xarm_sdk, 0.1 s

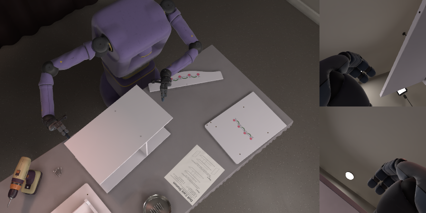R 503 -693 244, 99 11 -5, 5 1 100, 49, tips 17 7 106, 26 72 107, 7 72 107. L 617 -145 194, 76 -62 -21, -19 9 -98, 73, tips 16 4 105, 26 -85 106, 7 -85 106. Camera 1209 -666 1641, -34 29 -89, 61 79 2
right.set_servo_cartesian([503.2, -692.7, 243.5, 92.8, 0.1, 96.6])
right.set_gripper_position(509)
right.move_thumb(16.7, 7.5, 105.7)
right.move_index(26.3, 72.5, 106.5)
right.move_middle(7.2, 72.5, 106.5)
left.set_servo_cartesian([616.5, -144.8, 194.1, -102.0, -2.8, -128.7])
left.set_gripper_position(752)
left.move_thumb(16.3, 3.9, 105.4)
left.move_index(26.3, -84.7, 106.3)
left.move_middle(7.2, -84.7, 106.3)

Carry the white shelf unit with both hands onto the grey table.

right.set_servo_cartesian([505.5, -696.9, 240.8, 90.8, 0.6, 97.0])
right.set_gripper_position(511)
right.move_thumb(16.8, 7.1, 105.7)
right.move_index(26.3, 72.7, 106.5)
right.move_middle(7.2, 72.7, 106.5)
left.set_servo_cartesian([644.4, -161.0, 217.7, -95.1, -1.2, -130.9])
left.move_thumb(15.6, 3.1, 105.4)
left.move_index(26.3, -85.5, 106.3)
left.move_middle(7.2, -85.5, 106.3)
